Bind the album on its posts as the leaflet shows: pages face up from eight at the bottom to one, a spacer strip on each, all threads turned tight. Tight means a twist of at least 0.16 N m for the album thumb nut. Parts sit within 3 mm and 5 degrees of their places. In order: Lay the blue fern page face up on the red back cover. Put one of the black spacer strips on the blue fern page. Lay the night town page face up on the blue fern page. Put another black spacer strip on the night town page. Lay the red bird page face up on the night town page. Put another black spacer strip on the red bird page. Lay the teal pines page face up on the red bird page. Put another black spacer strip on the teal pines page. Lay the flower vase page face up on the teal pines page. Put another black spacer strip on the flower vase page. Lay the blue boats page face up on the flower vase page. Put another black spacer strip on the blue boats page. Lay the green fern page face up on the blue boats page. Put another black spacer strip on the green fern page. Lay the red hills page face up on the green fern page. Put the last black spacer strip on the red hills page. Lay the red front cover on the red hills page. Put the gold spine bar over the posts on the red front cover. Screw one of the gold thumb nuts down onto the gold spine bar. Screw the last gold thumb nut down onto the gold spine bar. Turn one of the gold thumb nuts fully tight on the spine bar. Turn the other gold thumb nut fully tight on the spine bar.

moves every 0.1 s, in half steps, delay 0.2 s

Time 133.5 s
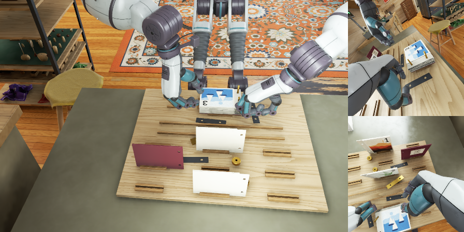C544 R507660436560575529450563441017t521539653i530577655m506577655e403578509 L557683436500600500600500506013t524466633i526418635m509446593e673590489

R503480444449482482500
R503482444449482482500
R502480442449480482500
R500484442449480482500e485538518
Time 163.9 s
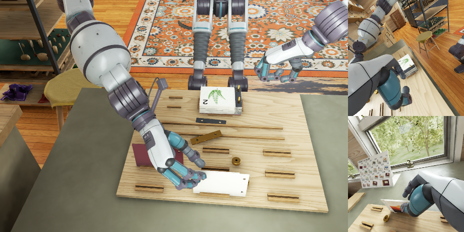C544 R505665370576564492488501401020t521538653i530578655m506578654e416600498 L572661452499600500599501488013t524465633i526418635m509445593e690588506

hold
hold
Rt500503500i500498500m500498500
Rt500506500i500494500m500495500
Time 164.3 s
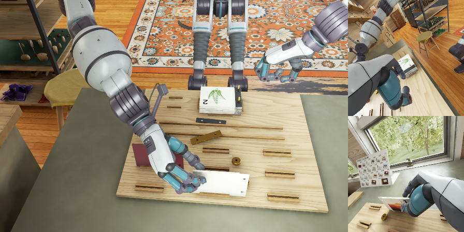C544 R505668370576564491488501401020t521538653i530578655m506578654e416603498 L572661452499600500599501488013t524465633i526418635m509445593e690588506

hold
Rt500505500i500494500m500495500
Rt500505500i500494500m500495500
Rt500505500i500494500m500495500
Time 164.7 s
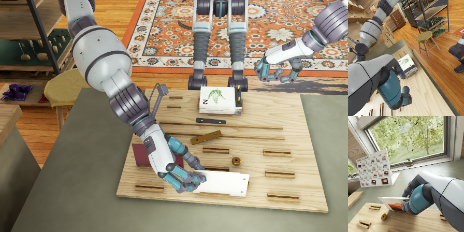C544 R505668370576564491488501401010t521543653i530573655m506574654e416603498 L572661452499600500599501488013t524465633i526418635m509445593e690588506

Rt500505500i500494500m500495500
Rt500501499i500497499m500499499
Rt500507498i499495498m500499499
Rt501513495i499493496m500497498
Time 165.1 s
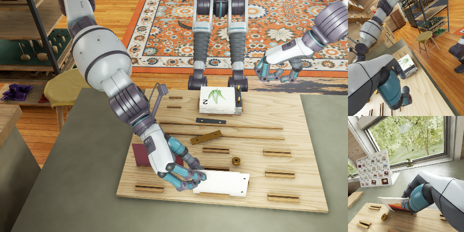C544 R505668370576564491488500401002t521546654i530568656m506569655e416603498 L572661452499600500599501488013t524465633i526418635m509445593e690588506

Rt502516494i499490496m500496498
Rt502515495
hold
hold
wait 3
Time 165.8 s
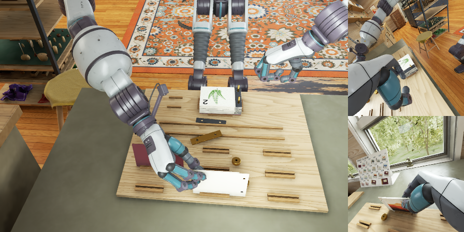C544 R505668370576564491488500401000t521548653i529568655m505569654e416603498 L572661452499600500599501488013t524465633i526418635m509445593e690588506

hold
R500498500
R500480500
R501460504503500501500
R503444520513500500500
R505440543525500497500e488422507
R507450566537502497500e482420515
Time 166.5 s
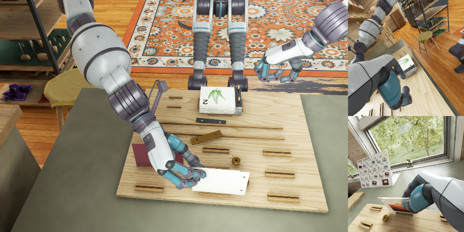C544 R505664370576565492488501401000t521548653i529568655m505569654e415599498 L571661452499600500599501488013t524465633i526418635m509445593e690588506

R510464579548502498500e486434514
R510480588554500497500e490450512
R510478588556500495500
R509486590556500497500
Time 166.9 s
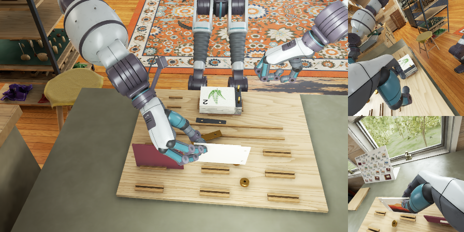C544 R507654383577563506486526404000t521548653i529568655m505569654e412584501 L572661452499600500599501488013t524465633i526418635m509445593e690588506

R509494590556500497500
R511498590554500495500e497486503
R511508590556500495500e500492500
R512518591556498495500e500500500
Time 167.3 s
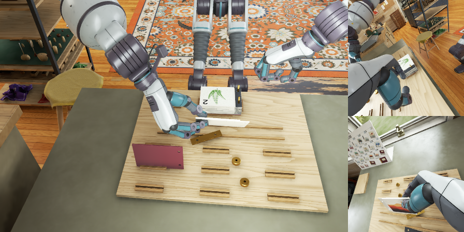C544 R509650403580553528486562422000t521548653i529568655m505569654e409577504 L572661452499600500599501488013t524465633i526418635m509445593e690587506

R509526590556498495500
R510540592556500495500
R510552592554500495500
R511560590552498496500e504538492
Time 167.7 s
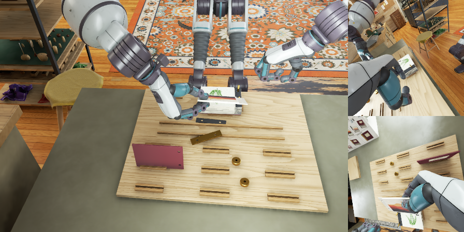C544 R511652423582535545488587453000t521548653i529568655m505569654e409576505 L572661452499600500599501488013t524465633i526418635m509445593e690587506

R508560582550498497500e505538492
R509550567539500496500e505536492
R507536549528500496500t501514495e501530497
R503518526
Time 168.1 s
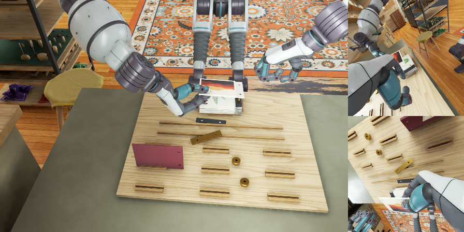C544 R513663443583514554491599488000t521548653i529568655m505569654e408584504 L571661452499600500599501488013t524465633i526418635m509445593e690588506

R501508508504498501500
hold
hold
hold
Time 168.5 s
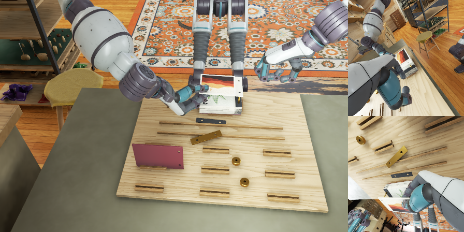C544 R514667449583506555492600501000t521548653i529568655m505569654e408588504 L571661452499600500599501488013t524465633i526418635m509445593e690588506

hold
hold
R501508502500502500500
R501514502501502502500
R498514501501502504500
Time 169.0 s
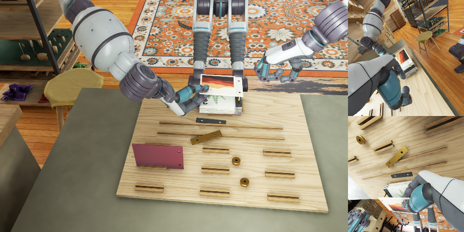C544 R514667449583506555492600501000t521548653i529568655m505569654e409588504 L571661452499600500599501488013t524465633i526418635m509445593e690588506

R499506498500502506500
R502500499501500508500
R503496501500500513500
R503498501501500515500
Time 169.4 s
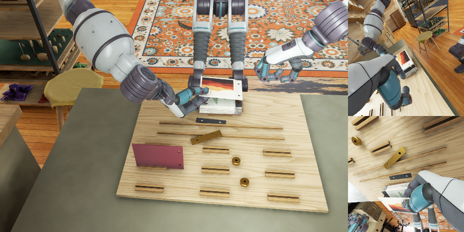C544 R514670449584508554489599502000t521548653i529568655m505569654e409588503 L571661452499600500599501488013t524465633i526418635m509445593e690588506

R502498499500500513500
R501500497501500508500
hold
R500500500
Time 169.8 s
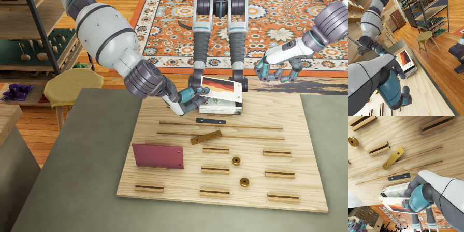C544 R515669449583516554480598502000t521548653i529568655m505569654e411584502 L572661452499600500599501488013t524465633i526418635m509445593e690587506

hold
hold
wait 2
R502500499502500506500
R504500499502500510500e517476488
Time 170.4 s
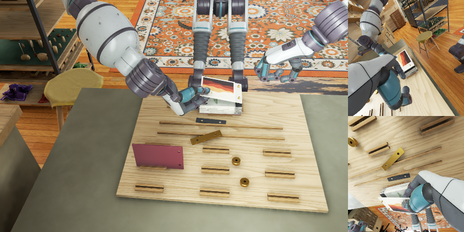C544 R515670449582517554478598502000t521548653i529568655m505569654e411583501 L572661452499600500599501488013t524465633i526418635m509445593e690588506

R504500499502498512500
R504502501502498512500
R503502501501500508500
R500500500
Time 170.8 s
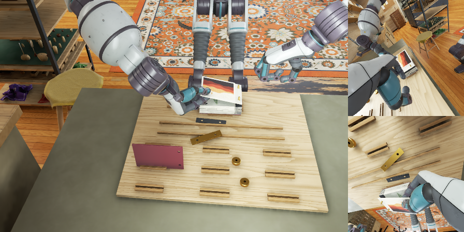C544 R515670449581521554473596504000t521548653i529568655m505569654e414579499 L572661452499600500599501488013t524465633i526418635m509445593e690588506

hold
hold
R503500501494498502500t500510497i500492497m500497499 Lt501502500i500498500
R503498501488496502500t500503499i500497499m500499500 Lt500506500i499495500
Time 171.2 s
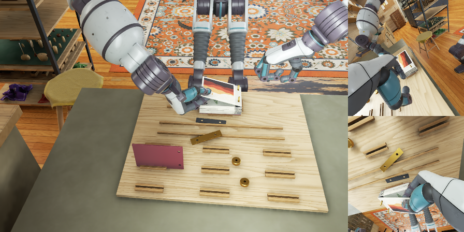C544 R515670449580524554469595504000t521548653i529568655m505569654e415578499 L571661452499600500599501488013t524465633i526418635m509445593e690588506

R501498502484496504500t500499500i500501500m500501500 Lt500509501i499492500
R501498504482496504500 Lt499510503i498490503
R501498504481496505500i500501500m500501500 Lt496510509i498492507
R501500504481496505500t500499500m500501500 Lt496510513i497489513
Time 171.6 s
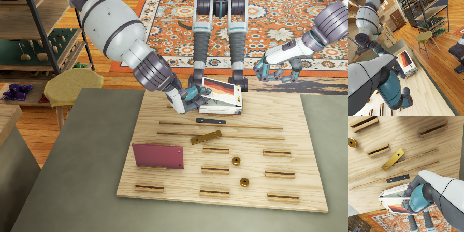C544 R515670449579529554468595496003t521546653i529569655m505570654e414576500 L571661452499600500599501488021t524471633i525413635m509445593e690588506

R501500504483496506500t500497500i500503500m500503500 Lt499509514i498493515
R501500504483496506500t500493500i500508499m500506500 Lt503506510
R501500502481496511500m500505500e501478504 Lt503503505i500498505
R501500502482498519500t501497500i500504500e501478504 Li500498502
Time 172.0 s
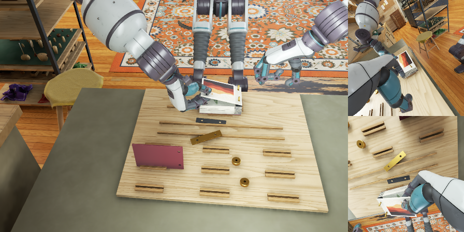C544 R516670450576539552464592482006t521545653i529571655m505571654e413572502 L572661452499600500599501488042t520484647i522399649m509445593e690588506

R502502499481500524500i501500500m501504501 Li500498501
R499504498483500523500e515472495 Lt500502500
R496502495485500523500i500499500m501500500e512486493 Lt499501501
R489506493487500522500 L496500499t498501501
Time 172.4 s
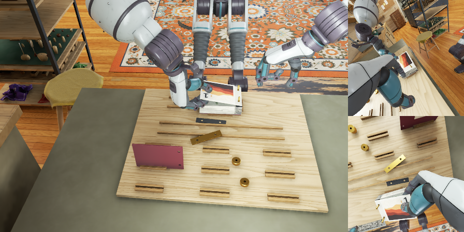C544 R515672450569555547454583469017t521540653i530578655m506576654e414567502 L571661452499600500599501488046t523487653i521396655m509445593e690588506

R477498485488500515500m499500500 L476504492503500501500
R469488479493500509500 L451508484506502504500t499500500
R469462479 L427510475508504505500
R471440479496498501500 L411512471511504507500e432514431
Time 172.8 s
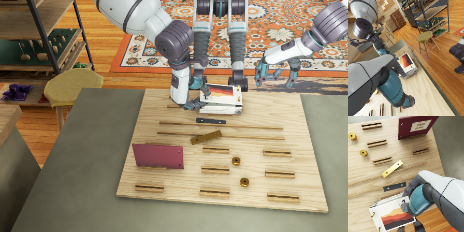C544 R513672448560569540443572461016t522540653i530577655m506576654e416563501 L570661451499600501599501488047t522489654i522396655m509445593e688588504

R461440463483492495500 L402516470512504509500e423518428
R451454446471488489500 L402520470510504509500e423526434
R438470433459484487500 L404530471510504509500e421536439
R432480425452482485500 L408534469509504507500e418540445
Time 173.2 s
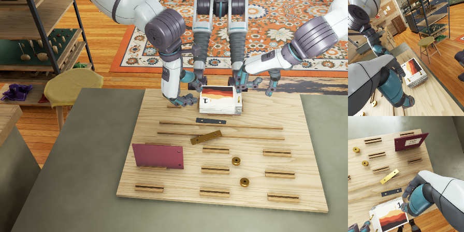C544 R505662442558572537443569455016t522540653i530577655m505576654e411559507 L551663445494599509599507486047t521488653i522396655m509445593e674591490

R429484421451480484500 L416540473509504507500e421542452
R429484421451482484500 L425540476507504508500e431542463
R430484423450482484500 L444536482505502507500e449536476
R432484423449482482500 L462526488503500503500
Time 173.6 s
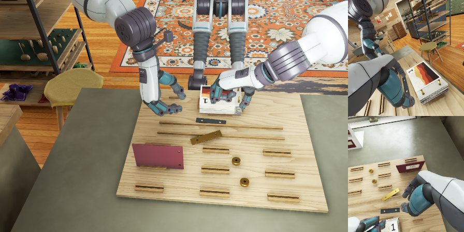C544 R492657425562575522458555428016t522540653i530577655m505576654e399564518 L531670439489598517598514483047t521488653i522396655m509445593e657599478

R432484423449482482500 L481512494501500502500
R430488425450482484500
R438494433456484484500
R447500441463488486500
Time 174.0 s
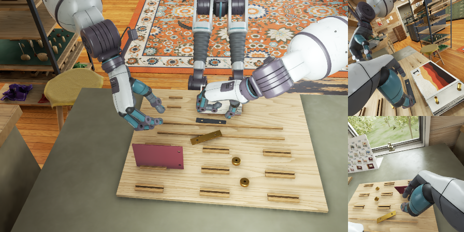C544 R477653408569573505475530408016t522540653i530577655m505576654e391576526 L522676437486597521597518482047t521488653i522396655m509445593e648605474

R458514454471492489500 L500502500
R475534471480496492500e502564499
R489540487490498495500
R499524496
